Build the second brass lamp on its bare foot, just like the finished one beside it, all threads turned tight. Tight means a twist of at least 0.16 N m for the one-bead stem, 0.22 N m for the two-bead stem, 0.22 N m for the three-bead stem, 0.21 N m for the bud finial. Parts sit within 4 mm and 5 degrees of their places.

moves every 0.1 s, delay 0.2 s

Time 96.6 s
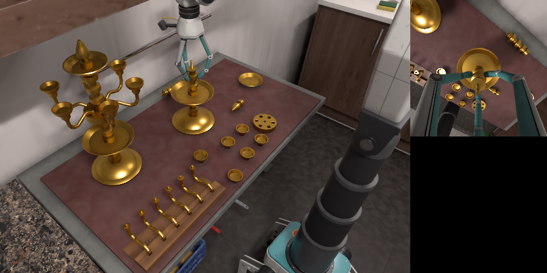C545 R489643467501600499557500582032t500477698i519511698m479511699e573542493

Rt500510498i486494496m514492496
Rt500501500i500500501m501500500
Rt500499500i501500500m499500500
R501498498501497500500t500499500i501501500m499500500
R501499498500477500500t500498499i501501499m499500499e500501500
R501499498500453500500t500498499i502501499m499501499
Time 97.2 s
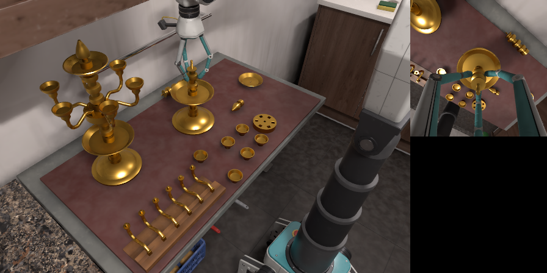C545 R489642467501600499557500582037t500476699i521512699m477513700e573542493

R501499498500435500500t500498499
R500500499500427500500t500499500i502501500m499501500e501511503
R500500499500425500500t500498501i503502501m498501500
R500499498500424500500m498501501
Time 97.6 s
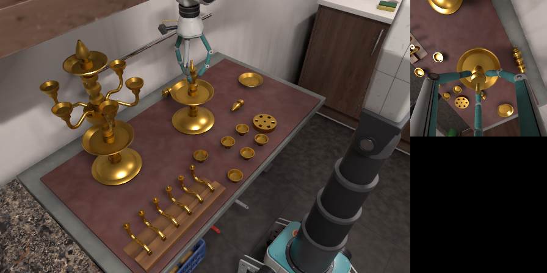C545 R489642467501600500511500599041t500473698i523513698m476513699e573543494

R501499498500424500500e501510503
R501500498500424500500t500499501
R500499498500424500500t500499501e501508502
R500499498500424500500
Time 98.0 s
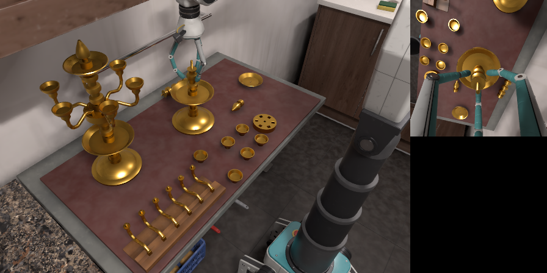C545 R489642467500600500425500566046t500471699i525515699m474515700e574547495

R500499498500424500500i501500500e501508502
R500499498500424500500
R500499498500424500500e502506502
R501499498500424500500
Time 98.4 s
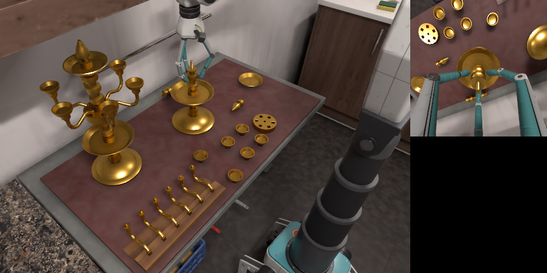C545 R489642467500600500401500486047t500470699i526515699m474515700e574549496

R500499499500424500500e501503501
R500499499500424500500
R500499499500425500500
R500499498500425500500e501507501
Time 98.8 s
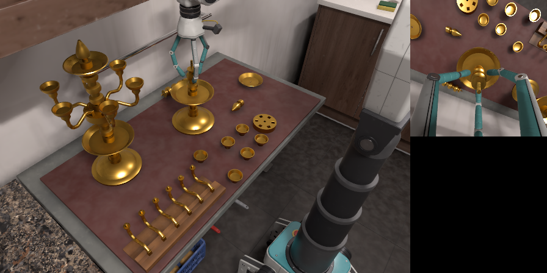C545 R489642467500600500437500422047t500470699i526515699m474515700e574551497

R500499498500424501500
R500499498500424501500e501503501
R500499498501424501500
R500499498501424500500
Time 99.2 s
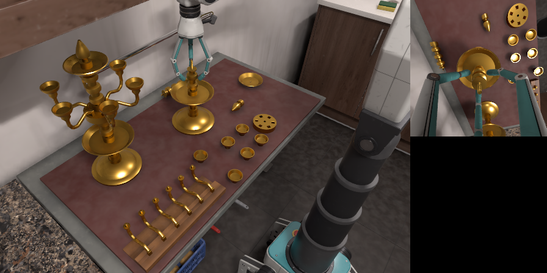C545 R489642467500600499518499402047t500470699i526515699m474515700e575552497

R500499498501424500500e500506500
R500499499500424500500
R500499499500424500500
R500500499500428500500
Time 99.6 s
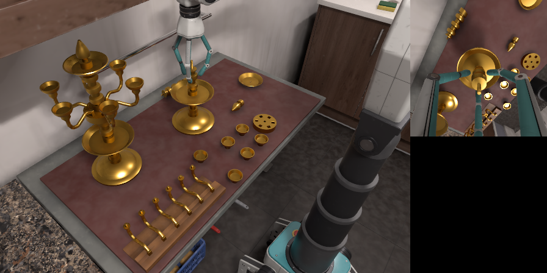C545 R489642467500600500586500449047t500470699i526515699m474515700e575554498

R501500498500448500500
R500499498500471500500
hold
hold
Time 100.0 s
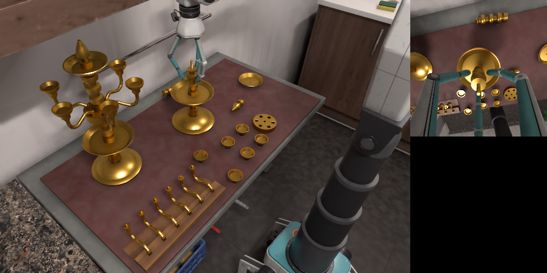C545 R489642467500600499597500522047t500470699i526515699m474515700e575556498

hold
hold
Rt500505500i496498500m505498500
hold
Rt500505500m505498500
